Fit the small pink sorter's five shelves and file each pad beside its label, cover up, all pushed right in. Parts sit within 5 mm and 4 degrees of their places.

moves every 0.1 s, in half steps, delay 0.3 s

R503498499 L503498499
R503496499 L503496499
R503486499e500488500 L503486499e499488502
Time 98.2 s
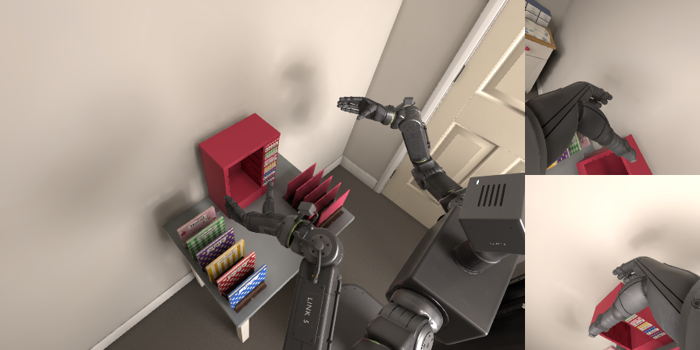C553 R583649430409491460460506591081t513490603i518589604m503590605r489590602l476588586e675714414 L504632336473512596593479529081t513510603i518411604m503411605r489410602l476412586e528653234

R501474498e498476499 L503474499e500476500
R501458498e498460499 L501460498e500460500
R502446496e497448501 L502446496e500448500
R503432497e496438505 L502432496e501438503
R503430499e496436505 L503430499e500436504
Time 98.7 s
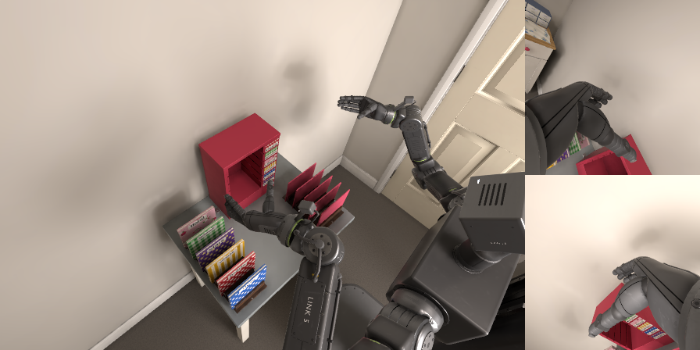C553 R583648430409491460460506591081t513490603i518589604m503590605r489590602l476588586e675713414 L504631336473512596593479529081t513510603i518411604m503411605r489410602l476412586e528651234

R503434499e497438503 L503434499e500438504
R503440499e497440501 L503438499e499440502
R501440498e500442500 L503440499e499442502
R501442498e501442498 L503442499e500442500
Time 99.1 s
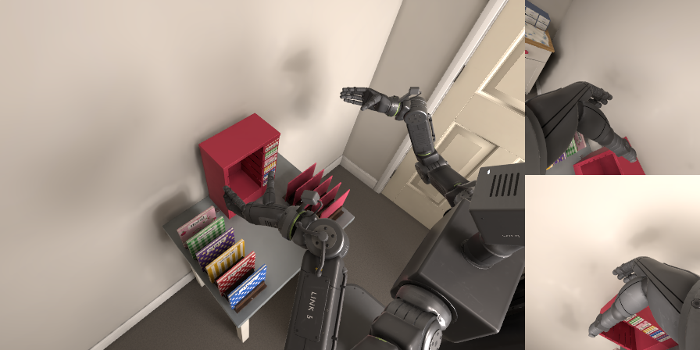C553 R583638430409491460460505591081t513490603i518589604m503590605r489590602l476588586e674704415 L504621336473512596593479529081t513510603i518411604m503411605r489410602l476412586e528643234

R501438498e500440500 L503438499e500440500
R503442499e501442498 L503440499e500440500
R503442499e500442500 L503440497e500440500
R503442499e500444500 L502442496e500442500
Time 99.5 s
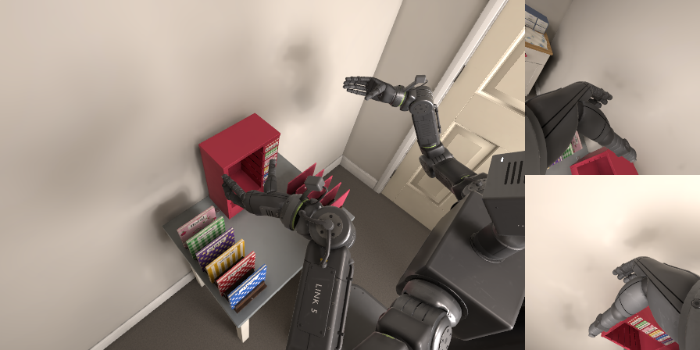C553 R583629430409491460460506591081t513490603i518589604m503590605r489590602l476588586e674694415 L504612336473512596593479529081t513510603i518411604m503411605r489410602l476412586e528633234

R503442499e498444499 L502442496e500444500
R503440497e498442499 L501442498e499442502
R503438497e498440499 L503440499e499440502
R502438496e500440500 L503440499e499438502
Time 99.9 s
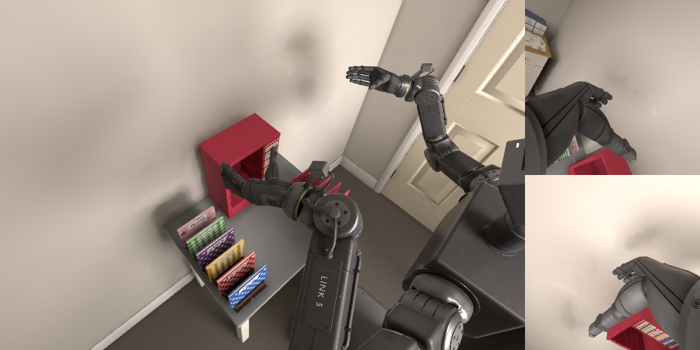C553 R583620430409491460460506591081t513490603i518589604m503590605r489590602l476588586e674685415 L504603336473512596593479529081t513510603i518411604m503411605r489410602l476412586e528624234

R503440499e500440500 L503438499e499438502
R503444499e501444498 L503444499e500442500
R503454499e502452494 L503454499e498448499
R503468499e502466494 L503468499e498462499
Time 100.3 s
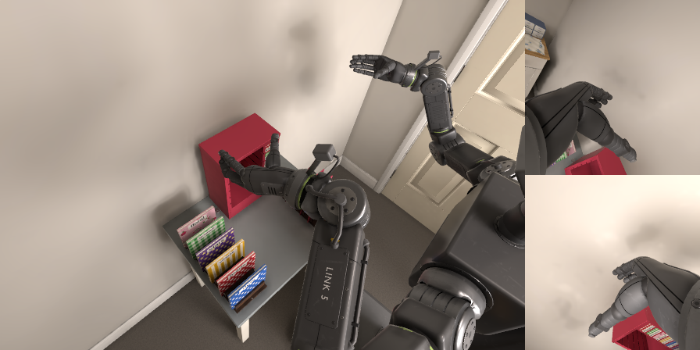C553 R583611430409491460460506591081t513490603i518589604m503590605r489590602l476588586e674676415 L504594336473512596593479529081t513510603i518411604m503411605r489410602l476412586e528615234

hold
hold
hold
hold
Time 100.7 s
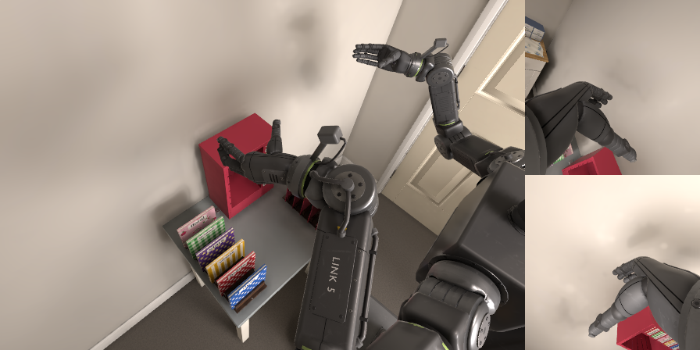C553 R583603430409491460460506591081t513490603i518589604m503590605r489590602l476588586e674668414 L504586336473512596593479529081t513510603i518411604m503411605r489410602l476412586e528607234

B500502500
B501508499
B504518497
B506529495
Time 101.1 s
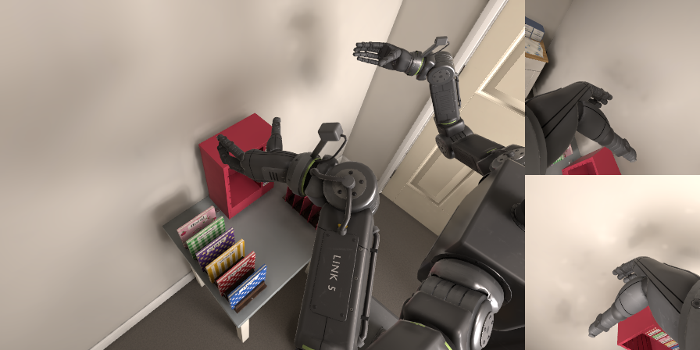C553 R583603430409491460460506591081t513490603i518589604m503590605r489590602l476588586e675667414 L504586336473512596593479529081t513510603i518411604m503411605r489410602l476412586e528606234

L489502489 B508539494
B509548494
R495496491 B511555493
B512561491
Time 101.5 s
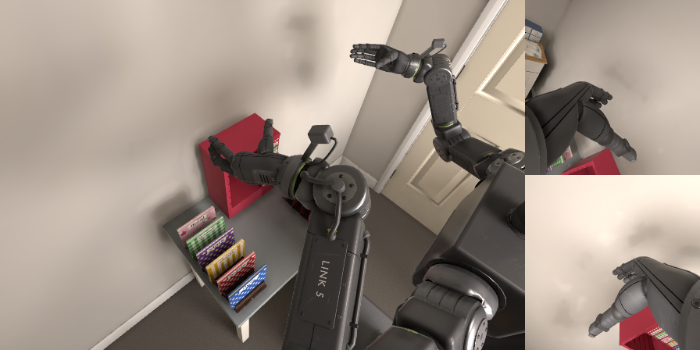C553 R579603427408491461461506592081t513490603i518589604m503590605r489590602l476588586e670667410 L499585333474512596594480528081t513510603i518411604m503411605r489410602l476412586e522606231

B513564490
B513565490
B512564491
B512562491
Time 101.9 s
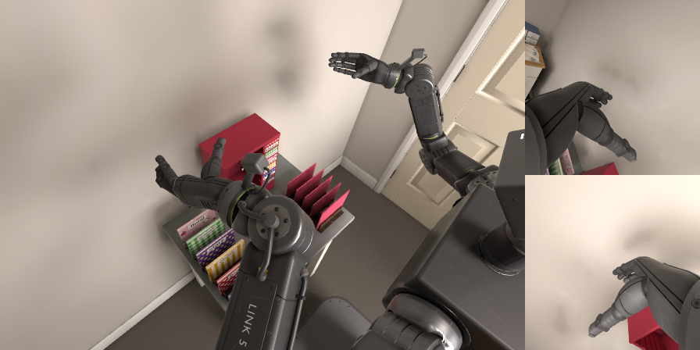C553 R561602414407491463463506593081t513490603i518589604m503590605r489590602l476588586e654667397 L479585322476512596594479526081t513510603i518411604m503411605r489410602l476412586e502606220

B511558492
B510552493
B508544494
B507534495
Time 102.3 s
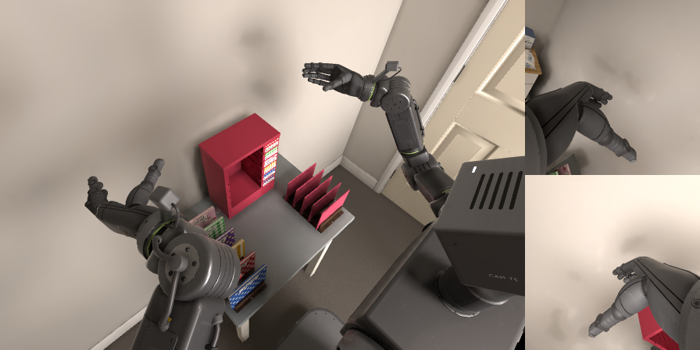C553 R541602400406491466465506594081t513490603i518589604m503590605r489590602l476588586e634667381 L457586311479512597595479523081t513510603i518411604m503411605r489410602l476412586e478606209

B505524496
B503513498
hold
hold
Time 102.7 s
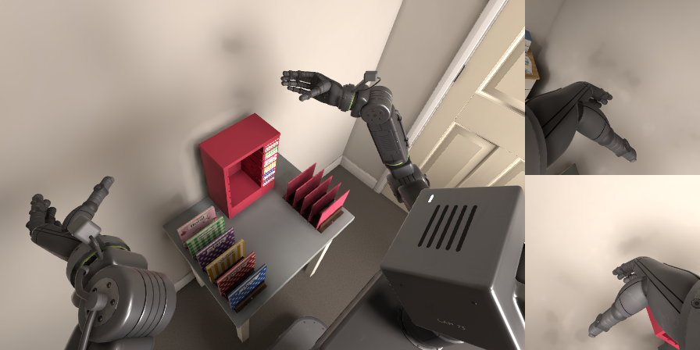C553 R528602392406491467467505594081t513490603i518589604m503590605r489590602l476588586e620667370 L442586303481512597595479522081t513510603i518411604m503411605r489410602l476412586e461606201

hold
hold
hold
hold
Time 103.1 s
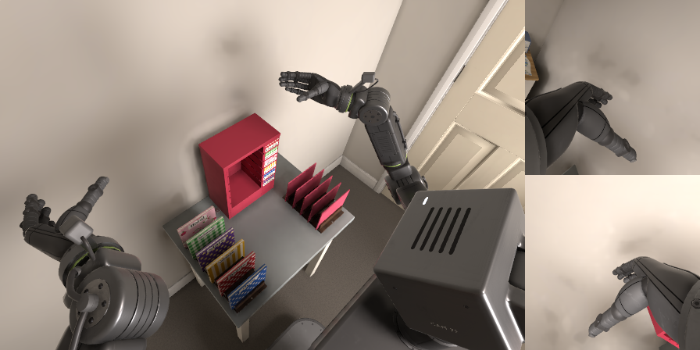C553 R528602392406491468467506594081t513490603i518589604m503590605r489590602l476588586e618667368 L442585304481512597595479521081t513510603i518411604m503411605r489410602l476412586e457606200

hold
hold
hold
hold
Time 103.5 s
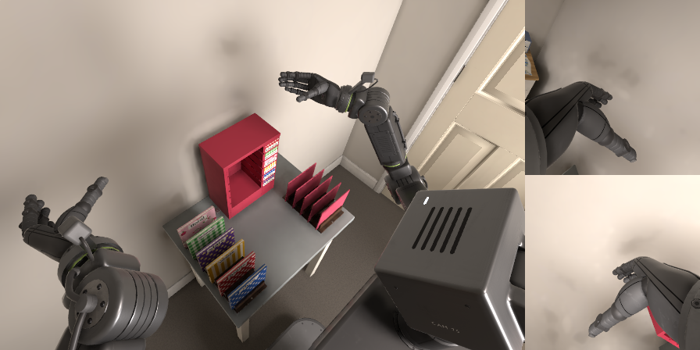C553 R527602391406491467467506594081t513490603i518589604m503590605r489590602l476588586e617667368 L441586303481512597595479521081t513510603i518411604m503411605r489410602l476412586e457606200

hold
hold
hold
Rr500499500
Ri501500500m501500500r500483501l501493503
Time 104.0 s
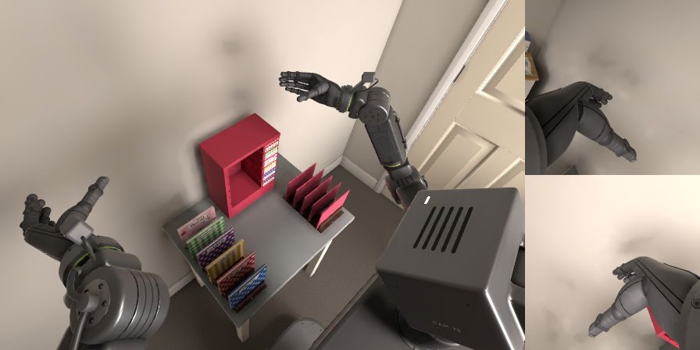C553 R528602391406491467467506594081t513490603i518589604m503590605r489590602l476588586e617667368 L442585303481512597595479521081t513510603i518411604m503411605r489410602l476412586e457606199

Ri502500500r501456489l503469505
Rm502500500r502447464l506449489
Rr502463455l505454465
Rr501486465l504476460
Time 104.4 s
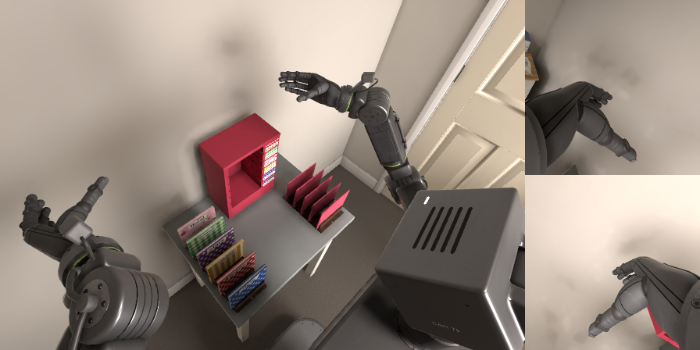C553 R528602391406491467467506594081t513490603i518589604m504590605r489580603l477584588e617667368 L441585303481512597595479521081t513510603i518411604m503411605r489410602l476412586e457606200

Rl501496474
Rr500500496
R503502497t500502501i500495501m500497500r500501498
R509516499504498495500t500508501i500489501m500492500l500500499
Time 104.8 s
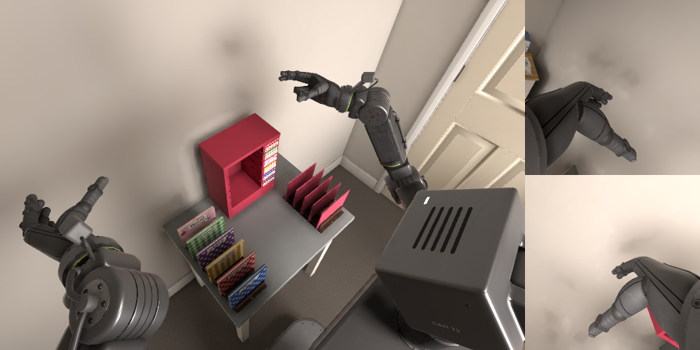C553 R528602391406491467467506594081t513490603i520589604m505590605r491533558l482532555e617667368 L441585303481512597595479521081t513510603i518411604m503411605r489410602l476412586e457606199

R519534501507498488500t500511501i500486501m500488500
R532558502514496477500t500512501i500488500m500488500
R542578504519496471500t500512500i500489500m500488500
R550600504522494462500t500512500i500489500m500488500
